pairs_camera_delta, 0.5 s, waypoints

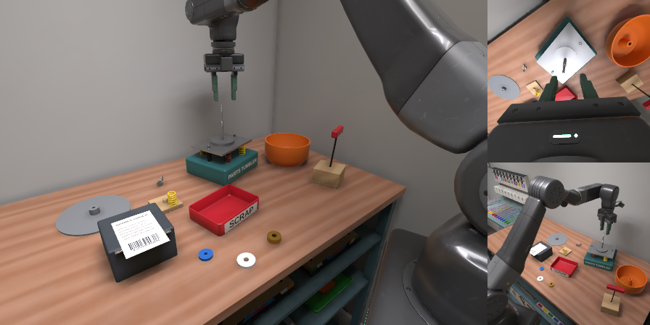R -58 -203 797, 0 91 41, 96 -11 25, 44. Base. Camera 402, 0 -91 -42

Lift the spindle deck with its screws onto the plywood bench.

position x=-12 y=-1 z=+2 rotation rx=+0.4 ry=+4.5 rz=+2.3 | base forward=+0 left=+0 turn_left=+0.0
